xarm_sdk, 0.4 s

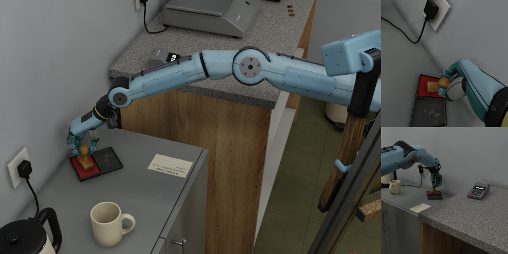R 664 733 73, 3 8 -100, 32 94 8, 22, tips 15 28 124, 21 65 126, 5 64 125, -12 58 122, -28 61 109. Camera -557 971 1103, 71 -35 -61, -44 -90 1
arm.set_servo_cartesian([663.7, 732.5, 72.7, 175.3, 0.0, 161.4])
arm.set_gripper_position(193)
arm.move_thumb(14.6, 27.7, 124.1)
arm.move_index(21.1, 64.6, 125.7)
arm.move_middle(4.6, 64.3, 125.2)
arm.move_ring(-12.3, 58.4, 121.7)
arm.move_little(-28.1, 61.1, 109.4)

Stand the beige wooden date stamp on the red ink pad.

arm.set_servo_cartesian([662.9, 732.8, 70.5, 175.4, -0.1, 161.4])
arm.set_gripper_position(219)
arm.move_thumb(15.1, 26.3, 124.3)
arm.move_index(21.1, 65.6, 125.7)
arm.move_middle(4.6, 66.5, 125.2)
arm.move_ring(-12.3, 60.5, 121.7)
arm.move_little(-28.1, 63.3, 109.4)
